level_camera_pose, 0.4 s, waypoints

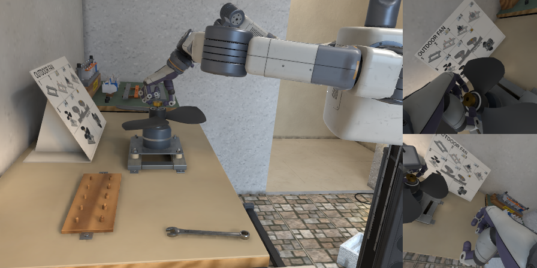R 2 158 1283, 0 100 0, -100 0 9, 24, tips 16 20 106, 16 73 108, 6 44 74, -10 40 66, -22 39 60. L -123 255 1048, 0 100 0, 99 0 -15, 22, tips 16 -21 107, 17 -72 108, 6 -44 68, -10 -41 60, -22 -40 54. Base. Camera 414, 2 31 95, 100 -6 0
R500540571500600500400500509024t500500500i500500500m500500500r500500500l500500500 L469564512500600500599500485022t500500500i500500500m500500500r500500500l500500500 B500500500

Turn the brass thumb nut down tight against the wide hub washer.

Rr500500499 L472564507495600500599505485021t501499500i500499500m500500505r501502504l500501504
